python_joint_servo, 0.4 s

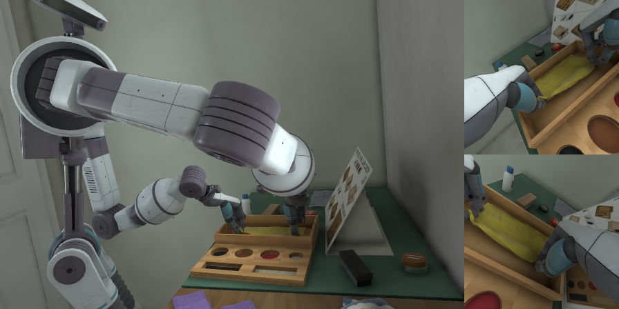R joints 73 58 -96 105 65 -30 8, 596 -200 37, -2 2 -100, 68 73 0, 0, tips 21 42 153, 26 61 154, 9 56 79. L joints 8 7 -46 121 -29 -96 72, 437 -55 38, 9 -15 -98, -87 -50 0, 0, tips 22 -63 151, 23 -84 154, 9 -56 79. Torso joints 560. Base. Camera 72 -1059 475, 36 92 -15, 92 -38 -13
right.servo_j([1.271, 1.013, -1.681, 1.826, 1.134, -0.522, 0.139])
right.gripper.move(0.000)
right.move_thumb(0.021, 0.042, 0.153)
right.move_index(0.026, 0.061, 0.154)
right.move_middle(0.009, 0.056, 0.079)
left.servo_j([0.142, 0.130, -0.808, 2.117, -0.514, -1.676, 1.260])
left.gripper.move(0.000)
left.move_thumb(0.022, -0.063, 0.151)
left.move_index(0.023, -0.084, 0.154)
left.move_middle(0.009, -0.056, 0.079)
torso.move(0.560)
base.move(0.000, 0.000, 0.000)

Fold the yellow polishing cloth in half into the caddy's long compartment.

right.servo_j([1.277, 1.034, -1.678, 1.848, 1.142, -0.531, 0.133])
right.move_thumb(0.022, 0.056, 0.149)
right.move_index(0.028, 0.049, 0.150)
left.servo_j([0.143, 0.117, -0.816, 2.132, -0.527, -1.699, 1.250])
left.move_thumb(0.023, -0.068, 0.148)
left.move_index(0.024, -0.078, 0.153)
left.move_middle(0.009, -0.056, 0.078)
